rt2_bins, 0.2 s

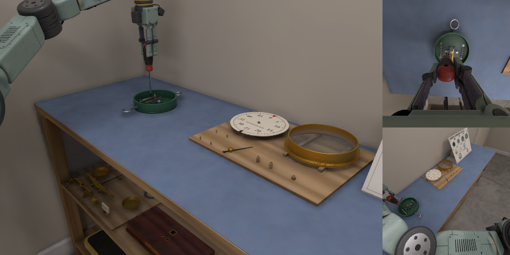R 817 244 206, 0 0 -100, 13 -99 0, 31. Base. Camera 201 -767 444, 56 71 -42, 77 -63 -3

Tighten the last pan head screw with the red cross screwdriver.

0 127 129 128 128 128 213 208 128 128 128
